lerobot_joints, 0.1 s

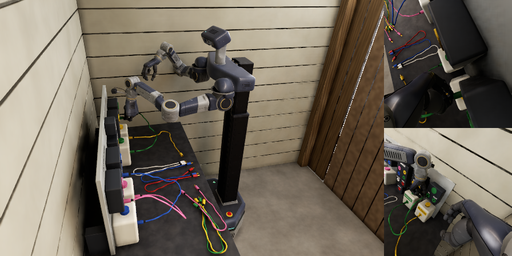R joints 71 83 -43 115 90 -87 28, 420 -230 388, 16 23 -96, 94 27 22, 24, tips 15 28 124, 23 66 125, 7 67 125, -10 40 66, -21 39 60. L joints 5 88 -72 57 72 -98 154, 598 -13 235, 28 -59 -76, 11 -76 64, 0, tips 12 -41 123, 22 -55 125, 2 -52 124, -10 -42 56, -22 -41 51. Torso joints 599. Base. Camera 580 1482 1014, -22 -83 -51, -97 25 2
{"right_j1.pos": 71.3, "right_j2.pos": 83.1, "right_j3.pos": -43.1, "right_j4.pos": 115.2, "right_j5.pos": 90.4, "right_j6.pos": -86.7, "right_j7.pos": 27.9, "right_grip.pos": 25, "right_thumb_x.pos": 14.9, "right_thumb_y.pos": 27.7, "right_thumb_z.pos": 124.4, "right_index_x.pos": 23.5, "right_index_y.pos": 66.4, "right_index_z.pos": 124.9, "right_middle_x.pos": 6.6, "right_middle_y.pos": 66.5, "right_middle_z.pos": 125.0, "right_ring_x.pos": -9.8, "right_ring_y.pos": 40.0, "right_ring_z.pos": 66.3, "right_little_x.pos": -21.0, "right_little_y.pos": 39.4, "right_little_z.pos": 59.6, "left_j1.pos": 5.0, "left_j2.pos": 87.8, "left_j3.pos": -71.8, "left_j4.pos": 57.2, "left_j5.pos": 72.0, "left_j6.pos": -97.9, "left_j7.pos": 154.5, "left_grip.pos": 0, "left_thumb_x.pos": 12.4, "left_thumb_y.pos": -40.8, "left_thumb_z.pos": 122.9, "left_index_x.pos": 22.4, "left_index_y.pos": -55.2, "left_index_z.pos": 125.3, "left_middle_x.pos": 2.0, "left_middle_y.pos": -52.4, "left_middle_z.pos": 123.7, "left_ring_x.pos": -9.7, "left_ring_y.pos": -42.5, "left_ring_z.pos": 56.4, "left_little_x.pos": -21.7, "left_little_y.pos": -41.4, "left_little_z.pos": 51.4, "t1.pos": 599.4, "forward.pos": 0.0, "left.pos": 0.0, "turn_left.pos": 0.0}

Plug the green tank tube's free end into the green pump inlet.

{"right_j1.pos": 70.9, "right_j2.pos": 83.1, "right_j3.pos": -43.5, "right_j4.pos": 114.7, "right_j5.pos": 90.0, "right_j6.pos": -86.5, "right_j7.pos": 27.7, "right_grip.pos": 25, "right_thumb_x.pos": 15.0, "right_thumb_y.pos": 28.0, "right_thumb_z.pos": 124.4, "right_index_x.pos": 23.5, "right_index_y.pos": 66.5, "right_index_z.pos": 124.9, "right_middle_x.pos": 6.6, "right_middle_y.pos": 66.6, "right_middle_z.pos": 125.0, "right_ring_x.pos": -9.8, "right_ring_y.pos": 39.8, "right_ring_z.pos": 65.8, "right_little_x.pos": -20.8, "right_little_y.pos": 39.5, "right_little_z.pos": 59.7, "left_j1.pos": 4.5, "left_j2.pos": 87.8, "left_j3.pos": -71.8, "left_j4.pos": 55.2, "left_j5.pos": 71.1, "left_j6.pos": -96.7, "left_j7.pos": 153.5, "left_grip.pos": 0, "left_thumb_x.pos": 16.4, "left_thumb_y.pos": -54.8, "left_thumb_z.pos": 117.9, "left_index_x.pos": 22.4, "left_index_y.pos": -47.2, "left_index_z.pos": 122.2, "left_middle_x.pos": 6.0, "left_middle_y.pos": -46.4, "left_middle_z.pos": 121.7, "left_ring_x.pos": -9.7, "left_ring_y.pos": -41.5, "left_ring_z.pos": 59.4, "left_little_x.pos": -20.7, "left_little_y.pos": -40.4, "left_little_z.pos": 53.4, "t1.pos": 599.0, "forward.pos": 0.0, "left.pos": 0.0, "turn_left.pos": 0.0}
